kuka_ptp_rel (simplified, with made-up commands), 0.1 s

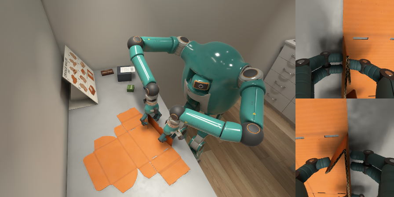R joints 113 47 -103 105 93 -57 -94, 459 -54 32, 9 9 -99, -99 11 -8, 35, tips 0 -34 130, 12 18 131, -12 17 130. L joints 85 50 -71 105 80 -79 -113, 467 88 23, 6 -11 -99, 99 -10 7, 5, tips 0 12 127, 12 -10 128, -12 -10 128. Torso joints 455. Base. Camera 906 429 831, -48 -56 -68, -77 64 2

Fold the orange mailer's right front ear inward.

R: PTP_REL {A1 0.03, A2 0.00, A3 -0.01, A4 0.30, A5 -0.17, A6 0.02, A7 0.36}
R: GRIP(29.6)
R: SET_index({index_x 0.0, index_y -1.5, index_z 0.0})
R: SET_middle({middle_x 0.0, middle_y -1.5, middle_z 0.0})
L: GRIP(0.0)
